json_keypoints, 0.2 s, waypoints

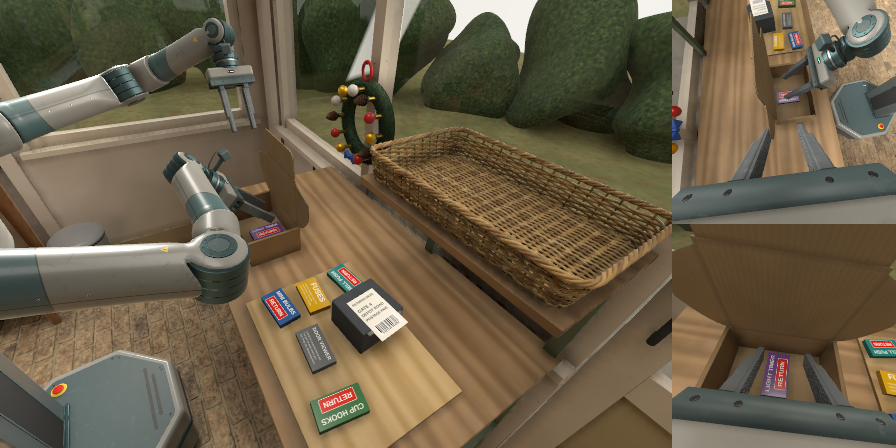R 692 -28 100, 72 -4 -70, -6 -100 -1, 72. L 726 158 293, -2 -43 -90, -100 5 0, 50. Base. Camera 427 -770 642, 46 64 -61, 83 -56 3
{"right": {"points": [606.1, -22.9, 183.0, 695.1, 17.7, 99.8, 689.2, -73.9, 99.3]}, "left": {"points": [728.8, 209.2, 401.3, 691.3, 159.9, 292.8, 761.1, 156.4, 292.7]}, "base": [0.0, 0.0, 0.000]}

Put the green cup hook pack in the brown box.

{"right": {"points": [596.0, -77.6, 211.9, 685.3, -37.8, 128.6, 678.5, -129.3, 128.2]}, "left": {"points": [764.0, 205.5, 352.7, 726.3, 156.7, 244.0, 796.2, 153.6, 243.6]}, "base": [0.1, 0.1, 0.000]}
